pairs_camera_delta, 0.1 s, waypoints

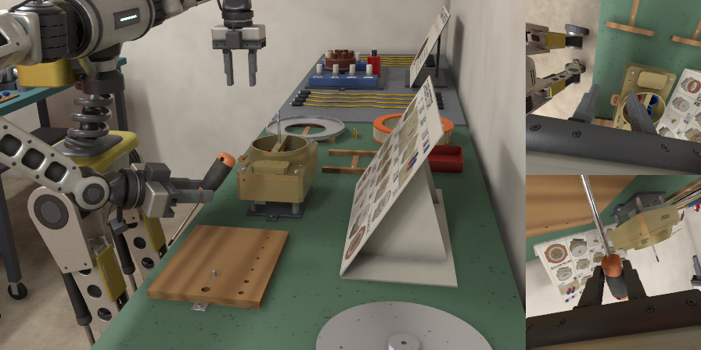R -110 28 1059, 82 3 57, -50 -46 74, 28. L -49 -215 1336, 4 93 36, 96 6 -26, 42. Base. Camera 529, -4 -93 -36

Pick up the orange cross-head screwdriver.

R: position x=-1 y=-21 z=+24 rotation rx=+2.8 ry=-2.5 rz=-7.4 grip=-13 | L: position x=-9 y=+3 z=-18 rotation rx=-0.6 ry=-8.2 rz=-3.1 | base forward=+0 left=+0 turn_left=+0.0
